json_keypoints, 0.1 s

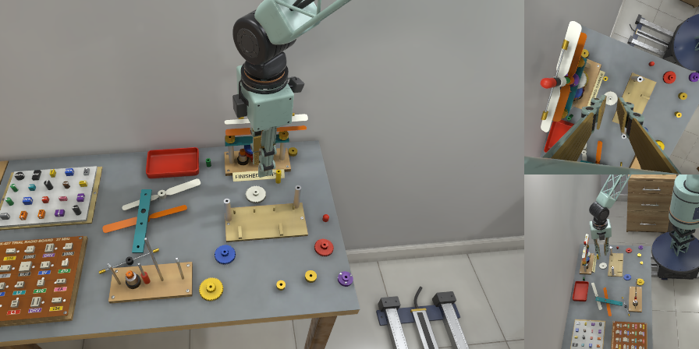R 217 -857 127, 1 0 -100, 29 96 1, 28. Base. Camera 600 -331 879, -37 -51 -78, -81 58 1
{"arm": {"points": [215.3, -856.9, 247.4, 209.5, -879.7, 127.3, 223.8, -833.4, 127.6]}, "base": [0.0, 0.0, 0.000]}

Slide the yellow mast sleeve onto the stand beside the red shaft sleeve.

{"arm": {"points": [177.3, -863.2, 226.9, 170.7, -886.5, 106.9, 183.9, -840.0, 106.8]}, "base": [-0.1, 0.0, 0.000]}
